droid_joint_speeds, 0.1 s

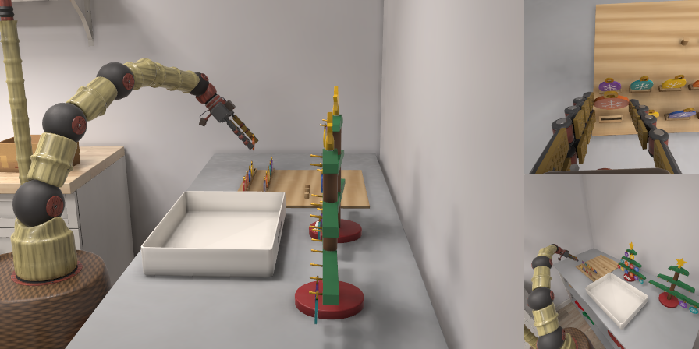R joints -50 31 24 48 -41 65 81, 677 519 964, 62 -18 -76, -28 -96 0, 47. Torso joints 17. Base. Camera 351 -1554 1410, 17 95 -26, 98 -18 -3

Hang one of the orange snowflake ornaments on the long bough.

[0.11, -0.45, 0.14, 0.36, 0.00, -0.11, -0.05, 0.67, 0.000, 0.000, 0.000, 0.00]
